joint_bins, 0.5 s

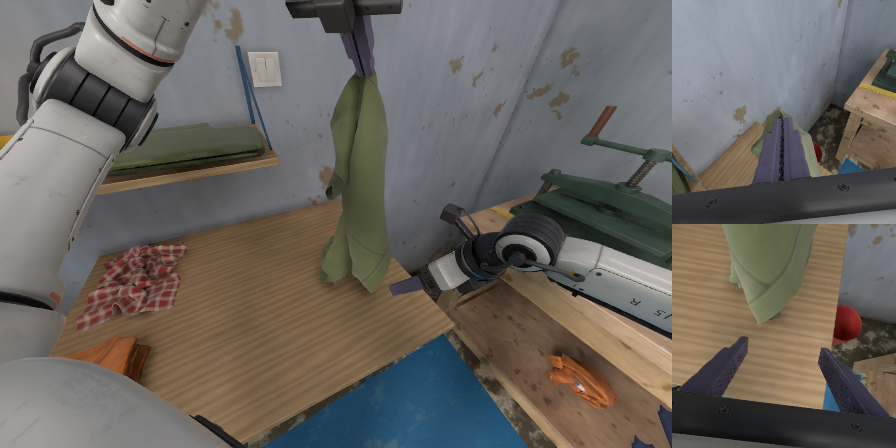R joints 82 27 -87 97 -102 59 -165, 526 24 964, 26 45 -85, 83 -56 -4, 96. L joints 113 35 -63 98 63 -104 57, 570 190 1367, 82 7 -57, 9 -100 0, 2. Torso joints 400. Base. Head 26 37. Camera 148 38 1383, 72 35 -61, 44 -90 0

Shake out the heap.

96 152 127 143 89 65 116 163 128 128 128 128 128 128 128 8 128 128 128 128 128 128
